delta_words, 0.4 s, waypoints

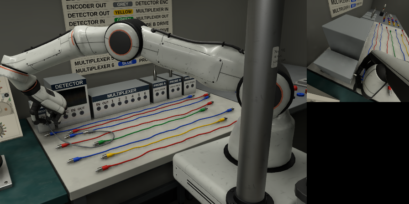R -440 441 1020, -36 91 20, 82 21 54, 0, tips 21 52 155, 26 79 159, 9 64 89, -14 61 79, -32 60 72. Base. Camera 482, -2 34 94, 100 4 0

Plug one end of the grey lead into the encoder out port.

R right 8 up 13 near 4 tipaway 0 open 5t501494500i500507499m500499503r500499502l501499502 B500500500
